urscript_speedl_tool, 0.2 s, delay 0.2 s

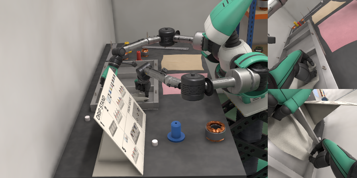R -202 796 1510, -43 90 3, -6 0 -100, 0, tips 15 42 123, 16 56 125, 6 46 62, -10 43 56, -23 42 51. L 6 827 1500, 0 100 -2, 11 -2 -99, 4, tips 15 -33 122, 16 -61 123, 6 -44 70, -10 -40 63, -21 -39 57. Base. Camera 845, -3 46 89, 100 7 0

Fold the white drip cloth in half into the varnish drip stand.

speedl(in_tool([0.000, 0.000, 0.000, 0.00, 0.00, 0.00]), a=5) # right
rq_move(255) # right
set_thumb([0.000, 0.000, 0.000]) # right
set_index([0.000, 0.000, 0.000]) # right
set_middle([0.000, 0.000, 0.000]) # right
set_ring([0.000, 0.000, 0.000]) # right
set_little([0.000, 0.000, 0.000]) # right
speedl(in_tool([0.000, -0.004, 0.008, 0.00, 0.00, 0.00]), a=5) # left
rq_move(235) # left
set_thumb([0.000, 0.002, 0.005]) # left
set_index([0.000, -0.004, 0.005]) # left
set_middle([0.000, 0.000, -0.004]) # left
set_ring([-0.005, -0.005, -0.004]) # left
set_little([-0.001, -0.007, -0.001]) # left
set_base([0.000, 0.000, 0.00])
